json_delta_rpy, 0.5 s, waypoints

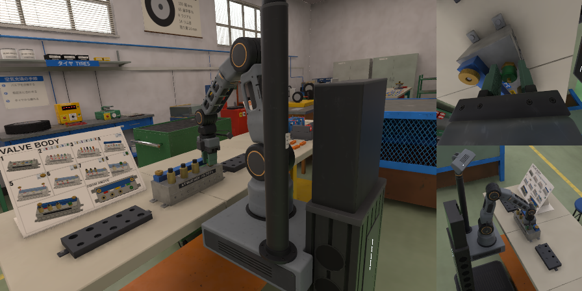R 394 -69 950, 1 0 -100, -97 22 -1, 34. Base. Camera -321 617 1262, 67 -70 -24, -73 -68 -7

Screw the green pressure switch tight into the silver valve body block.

{"arm": {"position": {"x": -0.2, "y": -0.2, "z": 0.1}, "rotation": {"roll": -0.6, "pitch": 0.6, "yaw": 67.5}}}
